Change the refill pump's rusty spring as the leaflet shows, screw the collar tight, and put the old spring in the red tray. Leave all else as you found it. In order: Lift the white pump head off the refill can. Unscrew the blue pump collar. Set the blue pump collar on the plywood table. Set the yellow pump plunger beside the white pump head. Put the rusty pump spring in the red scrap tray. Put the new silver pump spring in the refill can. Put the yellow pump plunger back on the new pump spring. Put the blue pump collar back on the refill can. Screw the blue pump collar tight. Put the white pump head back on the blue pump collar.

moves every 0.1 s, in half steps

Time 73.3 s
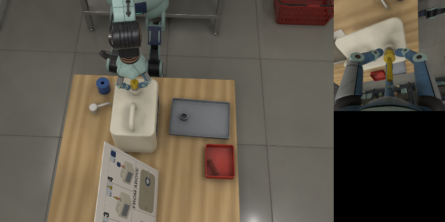C563 R470771413500600500577500564035t500474647i521513647m478512646e461686497

Rm497502500
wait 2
R500498500
R500486500
R500464500
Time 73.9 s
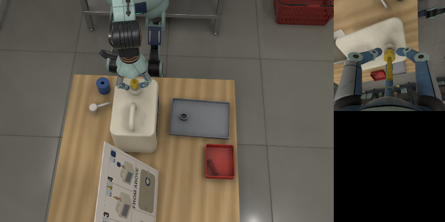C563 R470770413500600500577500564039t500472647i524514647m476514646e461686497

R500436500
R500412500
R486412511t500488500i510506500m490506500
R459430530500496500500i511506500m489506500
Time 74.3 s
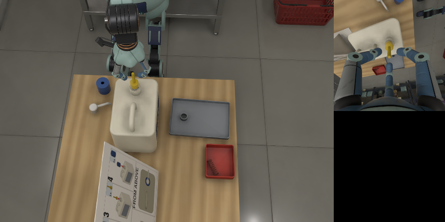C563 R469756413500600500577500564040t500472647i524514647m476514646e461683500

R435460546t500490500
R421498557500498500500
R423532557502498500500
R428554552502496500500
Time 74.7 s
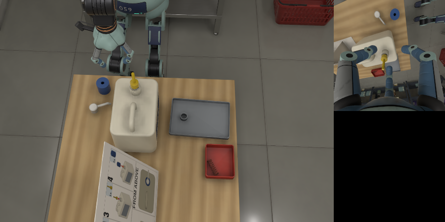C563 R453752425501600500575500566064t500460647i534520647m466520646e455674511

R437570544500494502500
R448584538500494502500
R459590532500492500500
R466596525500490500500
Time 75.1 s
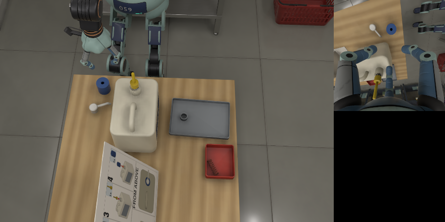C563 R441769434501600500572500570064t500460647i534520647m465520646e451673514

R473602519500488502500
R480602514500486502500
R488604510500486500500
R491602506500486500500
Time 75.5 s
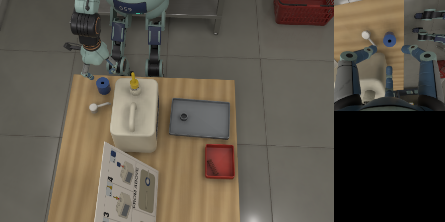C563 R436792437500600501564499577064t500460647i534520647m465520646e449678506

R492588503498486500500
R496566503498488500500
R498540500
R500518500500498500500
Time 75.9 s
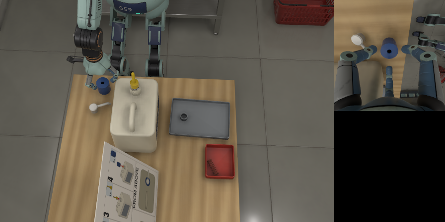C563 R435807437500600500558500582064t500460647i534520647m465520646e447684500

hold
hold
hold
hold
R500518500t500503499i496498499m503499500
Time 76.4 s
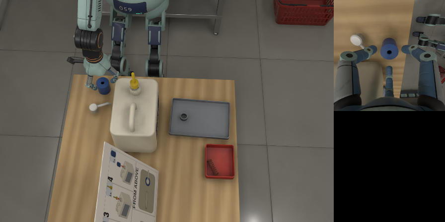C563 R435808437500600500558500582064t500460647i534520647m465520646e447684499

R500536500t500507499i492495498m507496499
R500540500t500505500i496498500m504498500
R500532500t500502500i497499500m503498500
R500520500t500505499i494496499m507496499
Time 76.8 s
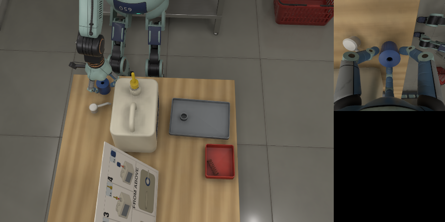C563 R435816438500600500558500582053t500465646i529517646m470517646e446688496

Rt500500501i501500500m500500501
Rt500499501
Rt500503501i502501501m499501501
Rt500503499i496498500m504498499
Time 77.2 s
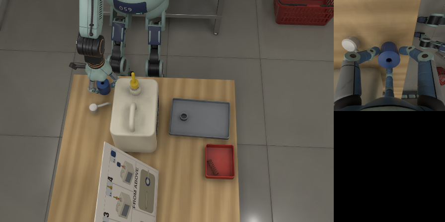C563 R435816437500600500558500582051t500468647i529517646m471517647e446689495

Rt500507498i491495498m509495497
Rt500502500i499500500m502499500
Rt500505499i497498499m504497499
Rt500508498i492496497m509495497
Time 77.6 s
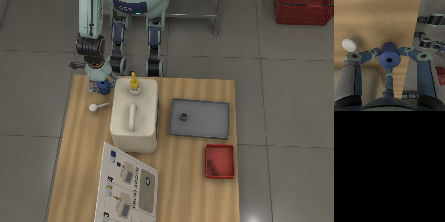C563 R435816437500600500558500582046t500470646i527515646m473515647e446689495

Rt500509497i489494496m511493496
Rm511494496
hold
hold
R500476500500498500500
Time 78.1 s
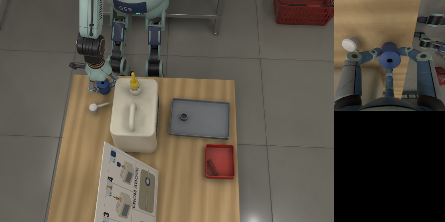C563 R435816438500600500558500582044t500471646i526515646m474515646e446689495

R500450500
R502426500500496500500
R506410497500492500500
R509400492500490500500
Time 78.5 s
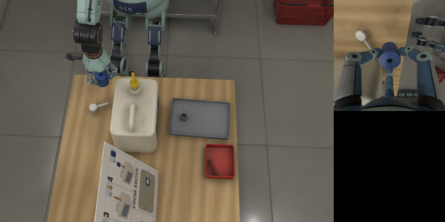C563 R436798437500600500554500584044t500471646i526515646m474515646e448681503

R512398490500490500500
R518398489502490500500
R522400486502488500500
R525404481500486500500
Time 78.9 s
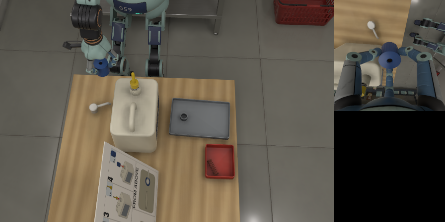C563 R440776434500600500546500589044t500471646i526515646m474515646e451675511

R530404476500486500500
R536406473502486500500
R539410470502484500500
R547414467500482500500
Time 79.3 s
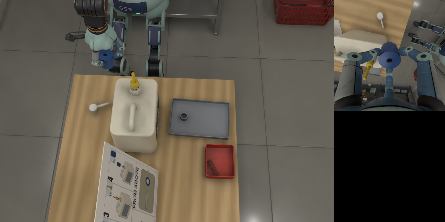C563 R447758429500600500537500593044t500471646i526515646m474515646e453673513

R550420464500482500500
R558428459500482500500
R564440452502480498500
R570462449502480498500
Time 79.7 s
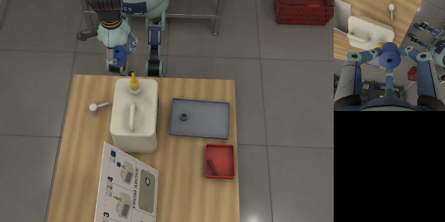C563 R461740419500600500522500598044t500471646i526515646m474515646e457677507

R568488451500482500500
R547516467500486500500
R523532484500492498500
R507526493
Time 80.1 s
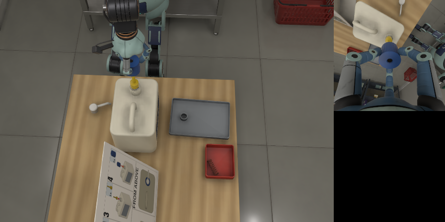C563 R470744413500600500513500599044t500471646i526515646m474515646e461683499

hold
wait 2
Ri490496497m511495496
hold
hold
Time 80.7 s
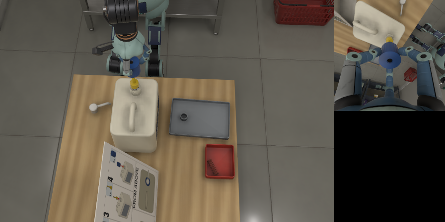C563 R470744413500600500513500599044t500471646i526515646m474516646e461684499

R500522500
R500546500
R500554498
R500552500
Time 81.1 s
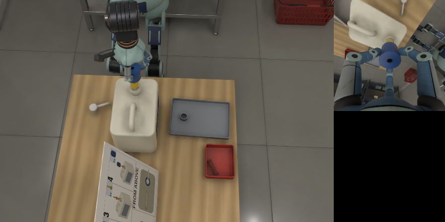C563 R470753412500600500513500599044t500471646i526515646m474516646e461684499

R500544500
R500534500
R500532500
R500532500
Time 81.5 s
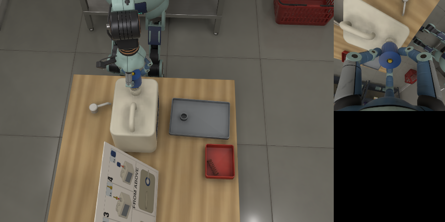C563 R470762412500600500513500599044t500471646i526515646m474516646e461685498

R500530500
R500528500
R500530500
R500528500
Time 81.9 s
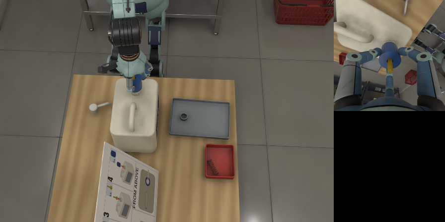C563 R470768412500600500513500599044t500471646i526515646m474516646e461686497

R500516500
hold
R500502500
hold
R500502500500502500500
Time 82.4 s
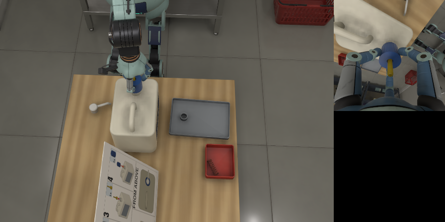C563 R470769413500600500513500599044t500472646i526516646m474516646e461686497

R500502500500522500500
R500502500500548500500
R500502500500574502500
R500502500500594502500
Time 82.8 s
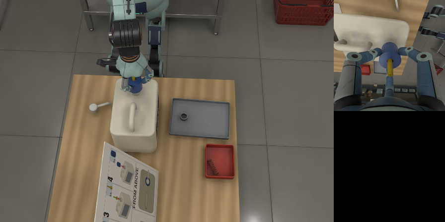C563 R470769413500600500545500589044t500472646i527515646m475516646e461686497

R500502500498600500500
R500502500498602500500
R502502500500602500500
R502502500500602500500
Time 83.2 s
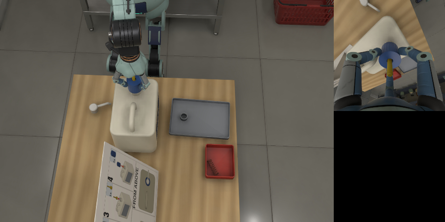C563 R470769413500600500597500524044t500471646i527515646m475516646e461686497

R502502500500604502500i488497497
R502502498500604502500
R502504498498602500500
R502504498498602500500
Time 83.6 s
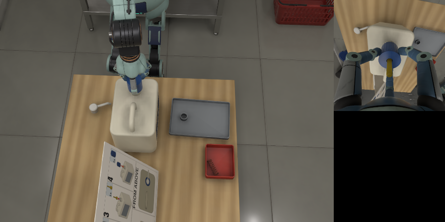C563 R470770413500600500586500449044t500471646i527515646m475516646e461686497

R502502498500602500500
R502502498500604500500
R502502498498602500500
R502502498498602500500
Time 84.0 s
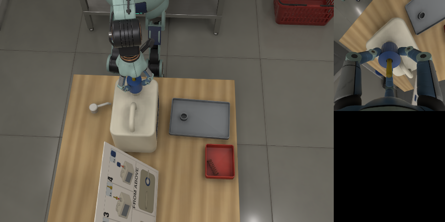C563 R470770413500600500526500403044t500471646i526515646m475515646e461686497

R502502498500602500500
R500502498500604502500
R500502498500604502500
R500504498498602500500
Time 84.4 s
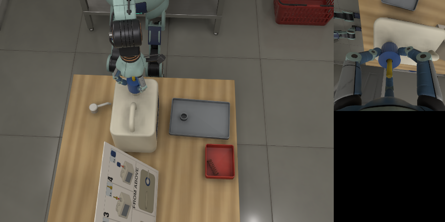C563 R470770413500600500451500413044t500471646i526515646m474515646e461686497

R500504498498602500500
R500502498500602502500
R500502498500604502500
R500502498500604500500
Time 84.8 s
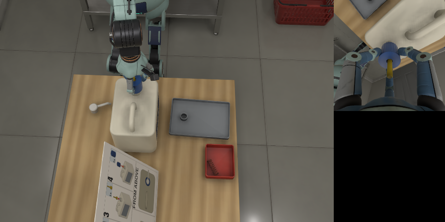C563 R470770413500600500404500473044t500471646i526515646m474515646e461686497

R500502498498602500500
R500502498500602502500
R500502498500602502500
R500504498500602500500
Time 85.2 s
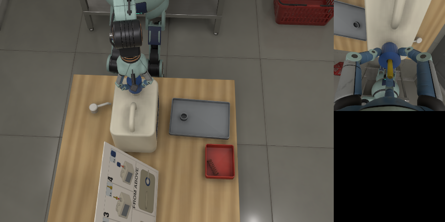C563 R470770413500600500412500548044t500472646i526516646m474516646e461686497

R498502500498602500500
R498502500500598502500t500505499i493497498m508496498
R500502500500580502500t500502499i497499499m503499499
R500502500500554500500t500499500i501501500m499501500
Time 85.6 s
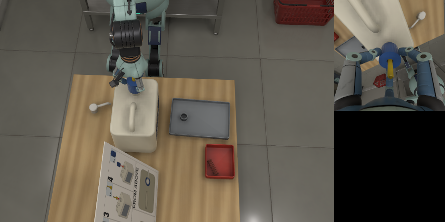C563 R470770413500600500459500591045t500471646i527516646m473516646e461686497

Rt500497500i502502500m497501500
R500502500500498500500t500496500i503502500m497502500
R500502500500472500500
R500500500500450500500t500497500m499500500
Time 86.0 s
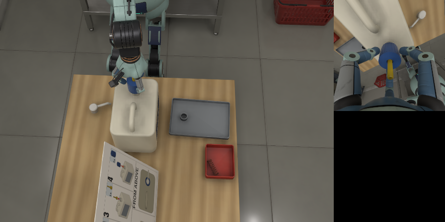C563 R470770413500600500452500588053t500467646i529518646m470518646e461686497

R500500500500426500500m499500500
R500500500500408500500t500498500
R500500500502402500500i501500500
R500500500502400498500
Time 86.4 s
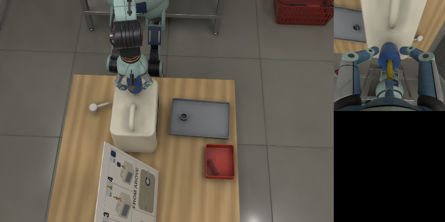C563 R470770413499600500411500546054t500465646i530518646m470518646e462686497

R500500500500398498500
R500500500500396500500
R500500502500398500500
R500500500502400500500
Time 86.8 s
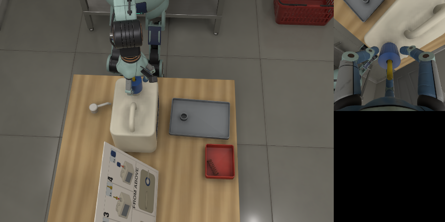C563 R470770413500600500407500462055t500465646i531518646m470518646e461686497

R500498500502398500500
R500500500502398498500
R500500500500400498500
R500500500500400500500
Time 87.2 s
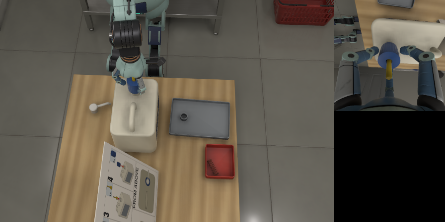C563 R470770413500600500460500408055t500465646i531518646m470518646e461686497

R500500500500398500500
R500500500502398500500
R500500500502398500500
R500500500502400500500
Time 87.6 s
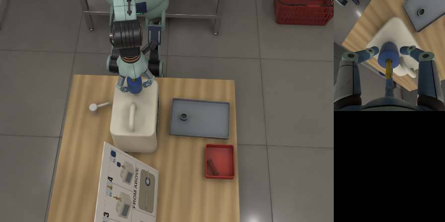C563 R470770413500600500535500406055t500465646i531518646m470518646e461686497

R500500500500400498500
R500500500500398498500
R500500500500396500500
R500500500500398500500
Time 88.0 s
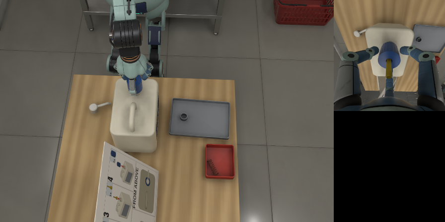C563 R470770413500600500591500457055t500465646i531518646m470518646e461686497

R500500500502400500500
R500500500502398500500
R500500500500398500500
R500500500500398500500
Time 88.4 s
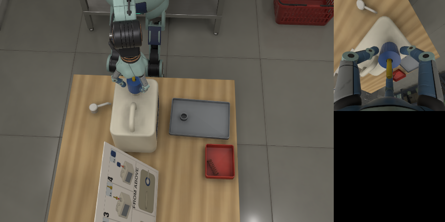C563 R470770413500600500597500523055t500465646i531518646m470518646e461686497

R500500500500398500500
R500500500500398498500
R500500500500398498500
R500500500500402500500t500504500i497498500m503498500
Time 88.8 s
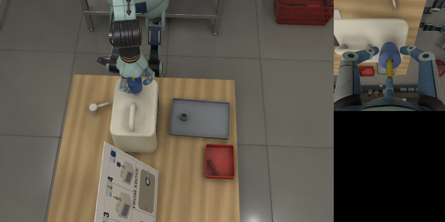C563 R470770413500600500545500589055t500465646i531518646m470518646e461686497

R500500500500422500500
R500500500500448500500i497498500m503498500
R500500500500472500500t500503500i497498500m503498500
Rt500502500
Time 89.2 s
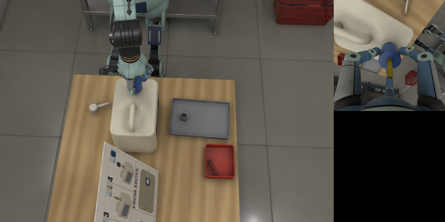C563 R470770413500600500512500599047t500469646i528516646m473516646e461686497

Rt500505499i493496498m506496498
Rt500508497i489493496m510494496
R500500500500504500500
R500500500500524500500t500506498
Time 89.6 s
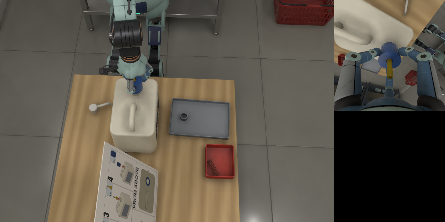C563 R470770413500600500516500599044t500471646i527515646m474515646e461686497

R500500500500548500500
R500500500500574500500
R500500500500592500500
R500500500500600502500
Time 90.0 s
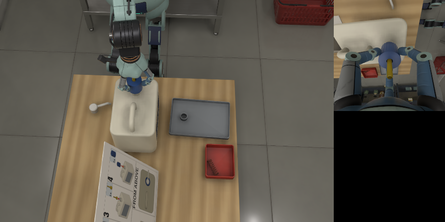C563 R470771413500600500568500573044t500470646i527515646m475515646e461686497

R500500500500602502500
R500500500500604500500
R500500500498604500500
R500500500498602500500t500507498i490496497m508495498
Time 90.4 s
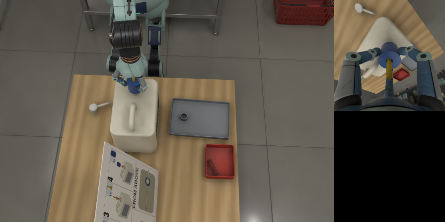C563 R470771413500600500600500504044t500470646i527515646m475515645e461686497

R500500500500602500500
R500500500500602500500
R500500500500602500500
R500500500500604500500
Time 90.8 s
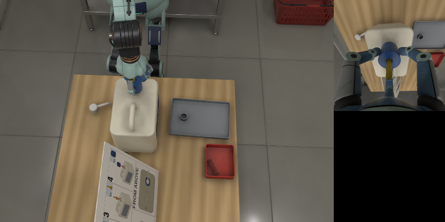C563 R470771413500600500575500433044t500470646i527515646m475514646e461686497

R502500500500604502500
R502500500500602502500
R500500500500602500500
R500500500498602500500
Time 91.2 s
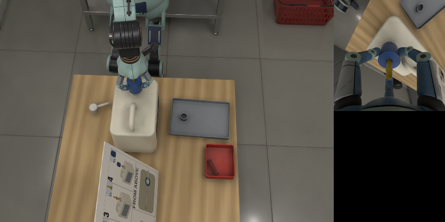C563 R470771413500600500507500400044t500470646i526515646m474514646e461686497

R502500500498602502500
R502500500500602500500
R500502500500602500500
R500502500498602500500
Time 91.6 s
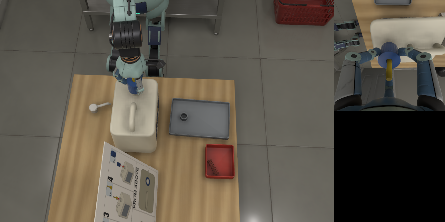C563 R470771413500600500443500418044t500470646i526515646m474514646e461686497

R502500500498604500500
R500500498500604500500
R500500498500604500500
R500500498500602502500
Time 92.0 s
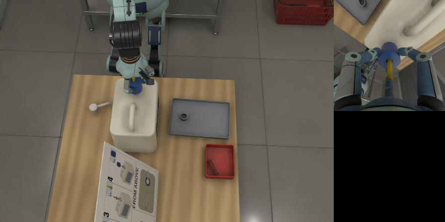C563 R470771413500600500400500491044t500470646i526515646m474514646e461686497

R500500500500602502500
R500500500498604500500
R500500498498602500500i492494497m510495496
R500500498500602502500
